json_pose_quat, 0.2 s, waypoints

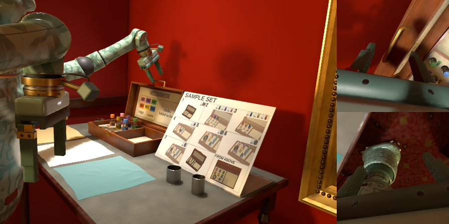R 352 -213 1009, 0 0 -100, 0 -100 0, 110. L 514 702 1110, 43 31 -85, -48 -72 -51, 66. Base. Camera 557 -681 1200, 2 98 -19, 100 -1 5
{"right": {"position": [0.352, -0.213, 1.009], "rotation": [0.000, -1.000, 0.000, 0.001], "gripper": 0.110}, "left": {"position": [0.514, 0.702, 1.110], "rotation": [0.224, -0.913, 0.303, -0.159], "gripper": 0.066}, "base": [0.000, 0.000, 0.000]}

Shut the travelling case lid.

{"right": {"position": [0.353, -0.213, 1.009]}, "left": {"position": [0.515, 0.703, 1.111], "rotation": [0.231, -0.893, 0.361, -0.135], "gripper": 0.062}}
